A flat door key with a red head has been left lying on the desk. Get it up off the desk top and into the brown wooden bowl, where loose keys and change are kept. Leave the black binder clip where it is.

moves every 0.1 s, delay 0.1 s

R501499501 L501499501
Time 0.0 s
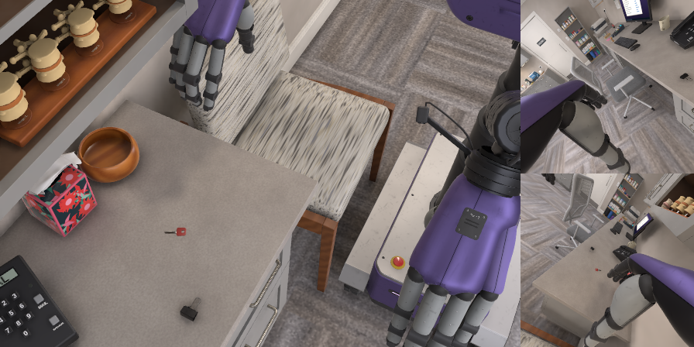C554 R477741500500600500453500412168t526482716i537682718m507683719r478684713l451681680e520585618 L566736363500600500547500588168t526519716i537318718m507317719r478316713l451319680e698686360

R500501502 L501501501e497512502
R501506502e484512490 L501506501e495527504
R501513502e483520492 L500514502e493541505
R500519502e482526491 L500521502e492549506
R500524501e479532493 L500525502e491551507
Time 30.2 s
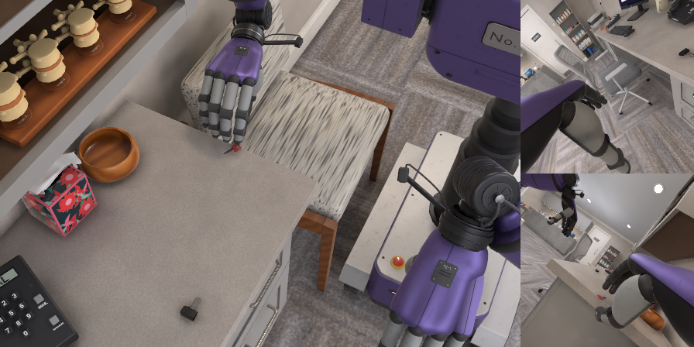C554 R482797503486576437484435425055t527544717i537624719m507626719r478626712l452629691e484650596 L566776363500600500547500588168t526519716i537318718m507317719r478316713l451319680e683764370

Rt499493502i500502501
R501500501t500498501i500498501m500497501r500497500l500497500
R500503500497500500500t500502500i500498500m500499500
R500506498494500501500t500503500i500496500m500497500r500497500l500496500
R499510498493500502500t500505499i500496499m500499499r500497500
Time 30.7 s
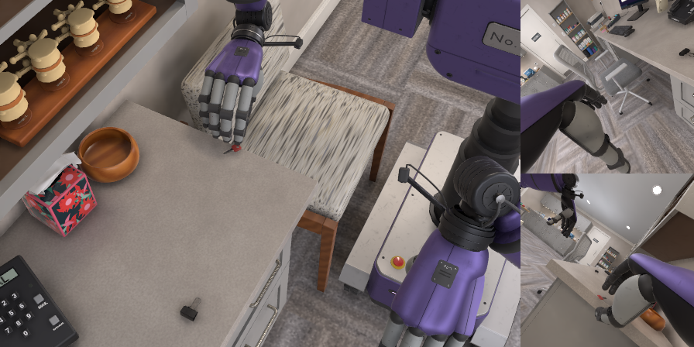C554 R482798502486575435484433427053t526543718i537622719m507623719r479624712l451627691e483651597 L567776363500600500547500588168t526519716i537318718m507317719r478316713l451319680e683764370

R499511497493500502500t501510498i500494499m500497499r500495500l500495500
R499509497494500501500t500502500i500497500m499496500
R500508498495500501500t500500501i500497501r500496500l501495500
R500506499497500501500t499499501i500497501m500497501r500496500
R500504499498500500500t500503500i500495500m500496500r500496500l500495500
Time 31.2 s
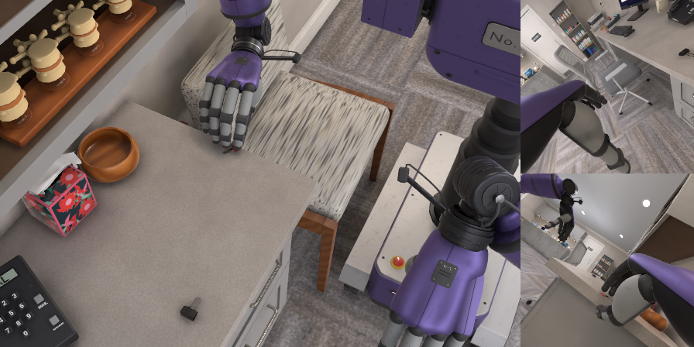C554 R481802500485566427487425435043t527548717i537616720m507618719r479617712l452620691e477667603 L566776363500600500547500588168t526519716i537318718m507317719r478316713l451319680e683764370

R500503498499500500500t500504500m500495500r500496500l500497500
R500502499t500504500i500497500m500495500r500497500l500497500
R500501500t500501500m501500500r500495500l500496500
Rt500503499i500497499m500500499
R501502503t500502499i500497499
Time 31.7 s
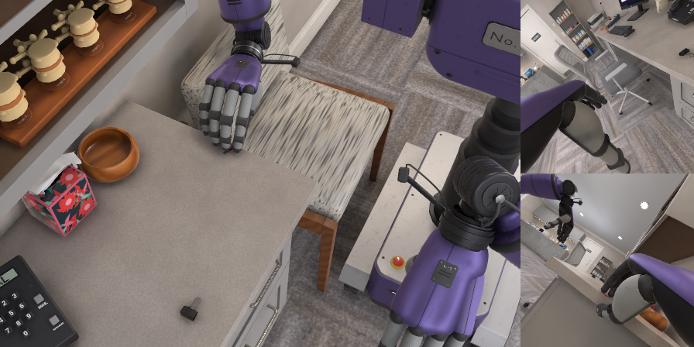C554 R481803499485565425487424437035t527552717i537612720m507614719r479610712l452614691e475671604 L566776363500600500547500588168t526519716i537318718m507317719r478316713l451319680e683764370

R502501507t500504499i500495499m500498500r500497500l500497500
R503501509
R503501508
R501501504
R500500501
